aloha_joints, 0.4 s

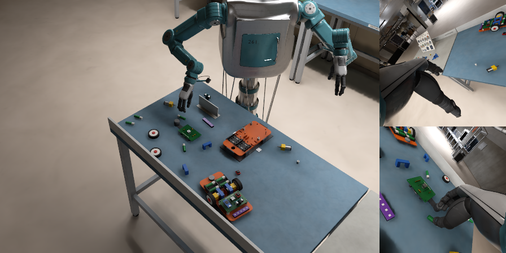R joints -30 46 4 132 4 -75 69, 305 -404 83, 3 -1 -100, 79 -61 3, 29, tips 15 25 124, 24 69 125, 6 68 125. L joints 45 38 -15 122 41 -110 32, 467 279 327, 0 0 -100, -100 0 0, 96, tips 15 12 123, 21 -106 124, 4 -106 125. Torso joints 429. Base. Camera 1809 -462 1389, -72 4 -69, 6 100 0
[0.779, 0.671, -0.262, 2.129, 0.723, -1.923, 0.565, 1.00, 0.015, 0.012, 0.123, 0.021, -0.106, 0.124, 0.004, -0.106, 0.125, -0.519, 0.804, 0.068, 2.310, 0.075, -1.314, 1.204, 0.30, 0.015, 0.025, 0.124, 0.024, 0.069, 0.125, 0.006, 0.068, 0.125, 0.429, 0.000, 0.000, 0.000]

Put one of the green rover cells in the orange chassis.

[0.778, 0.671, -0.263, 2.129, 0.722, -1.922, 0.565, 1.00, 0.015, 0.012, 0.123, 0.021, -0.106, 0.124, 0.004, -0.106, 0.125, -0.591, 0.799, 0.101, 2.190, 0.049, -1.162, 1.224, 0.30, 0.015, 0.026, 0.124, 0.024, 0.070, 0.125, 0.006, 0.069, 0.125, 0.430, 0.000, 0.000, 0.000]
